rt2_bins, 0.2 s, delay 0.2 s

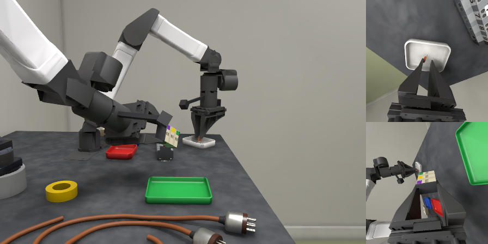R 318 115 111, 44 76 -49, -5 -52 -85, 39. L 387 416 35, 2 2 -100, -76 65 0, 18. Camera 426 -495 264, -10 97 -20, 99 11 3

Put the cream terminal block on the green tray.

0 128 128 128 128 128 128 138 126 120 147 123 133 131 180
